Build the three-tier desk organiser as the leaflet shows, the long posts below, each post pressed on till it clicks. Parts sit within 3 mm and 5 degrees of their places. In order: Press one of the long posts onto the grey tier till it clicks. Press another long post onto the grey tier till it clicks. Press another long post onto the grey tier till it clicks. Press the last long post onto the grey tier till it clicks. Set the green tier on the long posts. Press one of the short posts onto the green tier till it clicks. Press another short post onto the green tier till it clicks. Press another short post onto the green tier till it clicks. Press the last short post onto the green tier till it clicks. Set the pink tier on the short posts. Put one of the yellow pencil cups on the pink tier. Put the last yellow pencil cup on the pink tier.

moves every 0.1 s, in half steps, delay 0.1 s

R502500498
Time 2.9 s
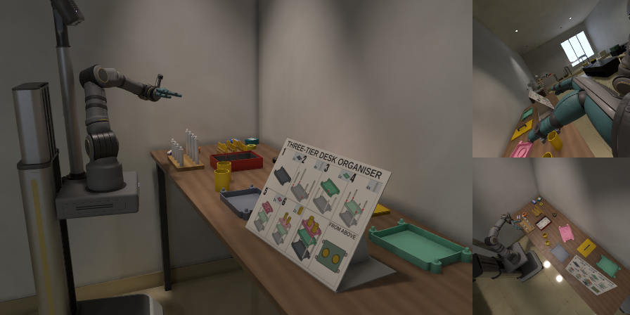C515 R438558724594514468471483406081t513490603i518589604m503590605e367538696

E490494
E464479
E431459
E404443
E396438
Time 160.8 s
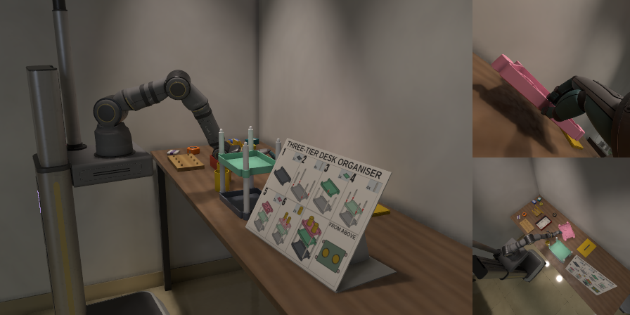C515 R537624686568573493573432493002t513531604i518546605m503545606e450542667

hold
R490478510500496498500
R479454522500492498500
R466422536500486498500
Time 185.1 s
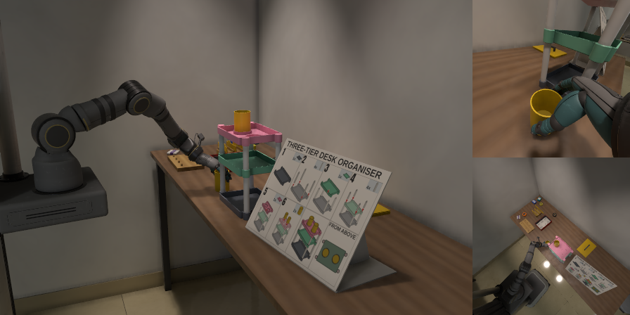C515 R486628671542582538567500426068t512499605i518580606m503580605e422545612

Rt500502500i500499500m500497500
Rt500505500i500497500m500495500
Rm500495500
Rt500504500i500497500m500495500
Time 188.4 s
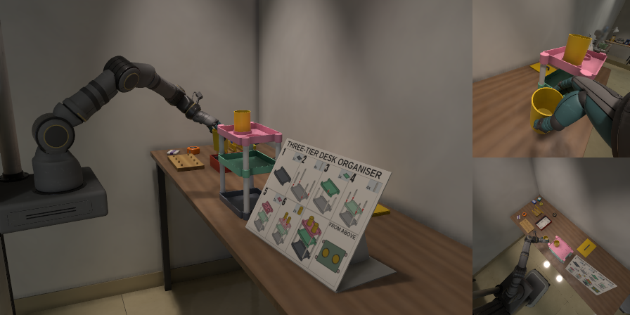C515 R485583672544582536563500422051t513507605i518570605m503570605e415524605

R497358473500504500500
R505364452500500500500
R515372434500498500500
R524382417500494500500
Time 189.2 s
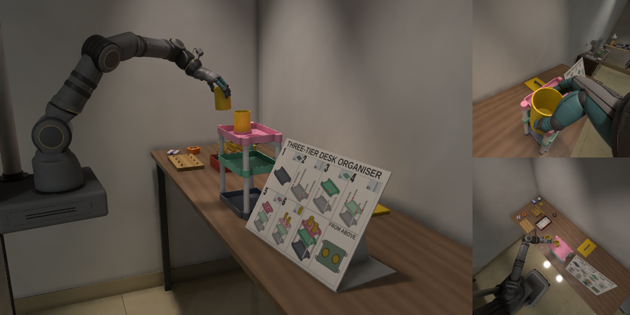C515 R491545651543582538565500424051t513507605i518570605m503570605e405509588

R572458382500496500500e495486444
R578486383
R583512386
R583544396
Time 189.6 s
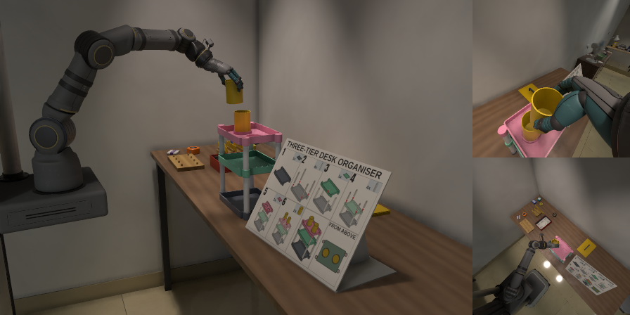C515 R502541633542582539567500426051t513507605i518570605m503570605e405508580

R581570408
R567590428
R553596449
R532584470
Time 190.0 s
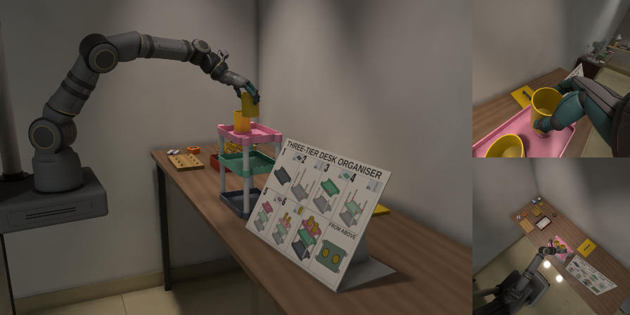C515 R514553620542582538567500426051t513507605i518570605m503570605e410510576

R517564485
R507538495
hold
hold
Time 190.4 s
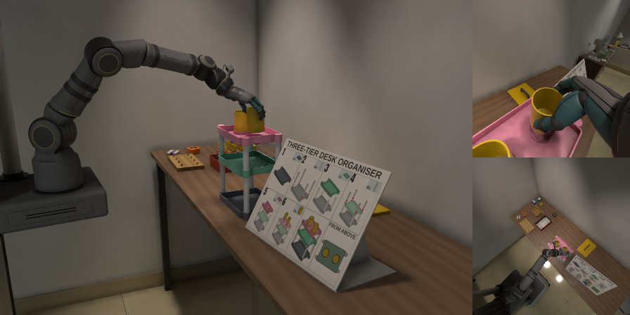C515 R516561618542582538567500426051t513507605i518570605m503570605e412512575

hold
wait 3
R496506499497500504500
R494514499495498507500
R494520499495498507500
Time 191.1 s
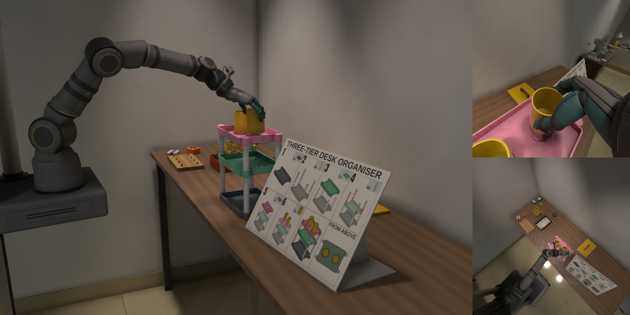C515 R515562618541583538567500426051t513507605i518570605m503570605e413512575

R498522500
R498522500497500504500
R500520500
R500514500
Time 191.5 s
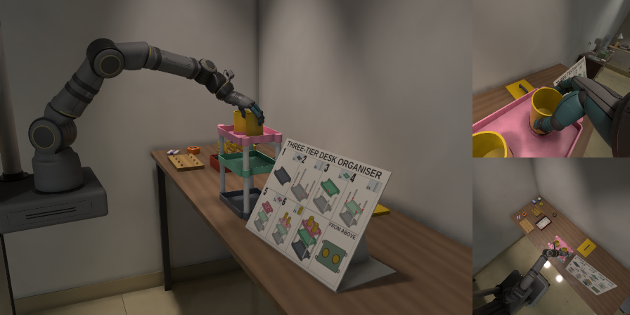C515 R515566618539585536567501426051t513507605i518570605m503570605e413513576

hold
hold
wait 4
Rt500506500i500497500m500498500
Rt500499500i500499500m500499500
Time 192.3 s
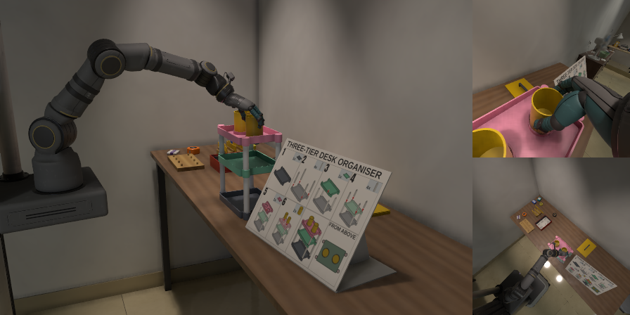C515 R515567618539585536567501426051t513507605i518570605m503570605e414513576

Ri500501500m500501500
Rt500499500i500502500m500502500
Rt500499500i500503500m500503500
Rt500498500i500503500m500503500
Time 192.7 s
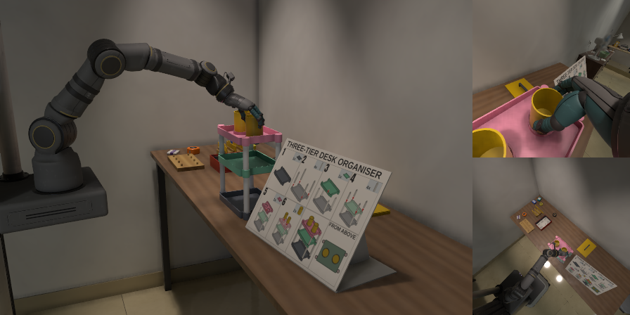C515 R515567618539585536567501426054t513505605i518572605m503571606e414513576

Rt500492500i500509500m500509500
Rt500494500
hold
hold
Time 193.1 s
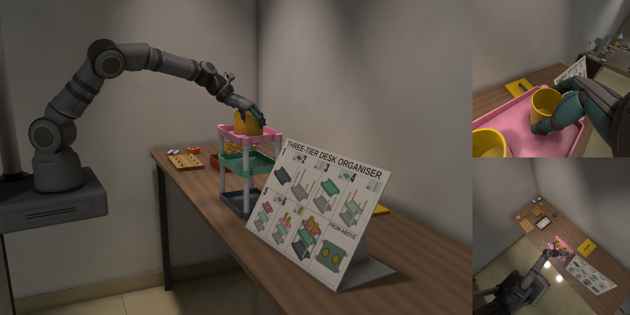C515 R515567618539585536567501426069t513499605i518580605m503580606e414513576

R496486497t500497500i500503500m500504500
R493460493
R490430488
R489406486t500499500
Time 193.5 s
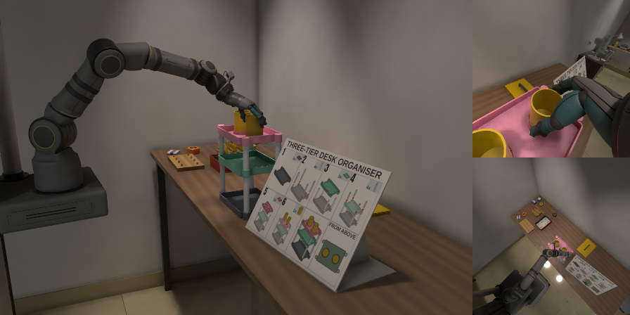C515 R514564618539585536567501426075t513496605i518583605m503583606e412512575

R479402469
R466412446
R451436419
R438460402
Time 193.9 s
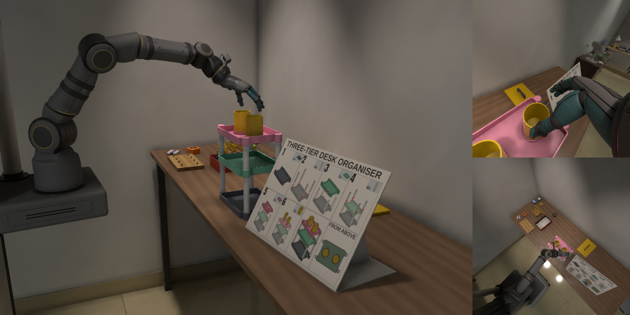C515 R511549613539585536567501426076t512495605i518584605m503584606e404507572

R437480404
R444492420
R462498444
R479500469
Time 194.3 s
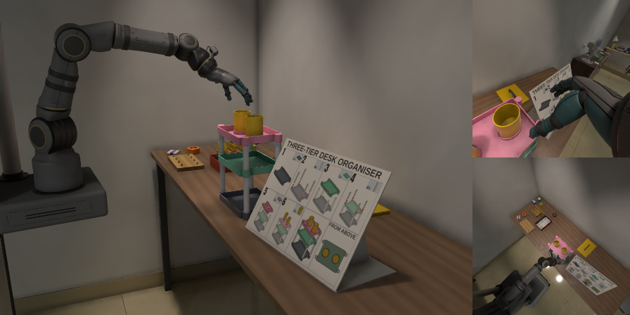C515 R501545598539585536567500426076t512495605i518584605m503584606e389501572

hold
hold
hold
hold
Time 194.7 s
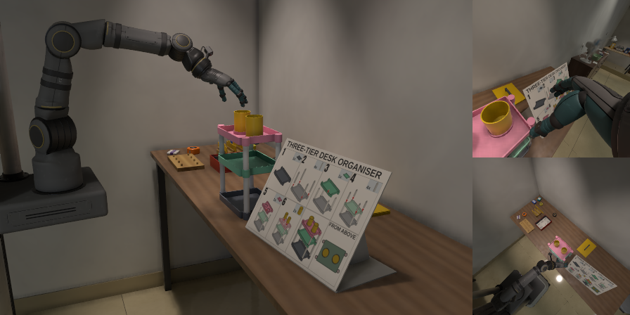C515 R499546596539585536567501426076t512495605i518584605m503584606e387500572

hold
hold
hold
hold
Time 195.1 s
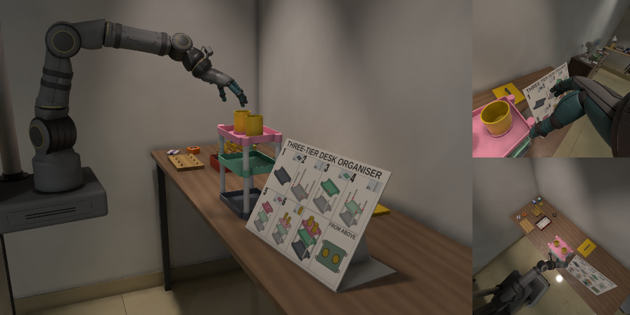C515 R499546596539585536567501426076t512495605i518584605m503584606e388500572

hold
hold
hold
hold
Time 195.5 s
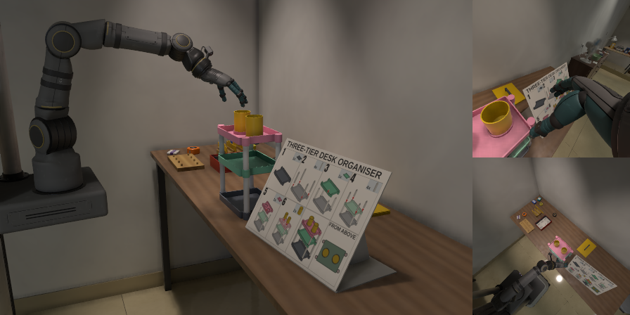C515 R499546596539585536567501426076t512495605i518584605m503584606e388500572

done
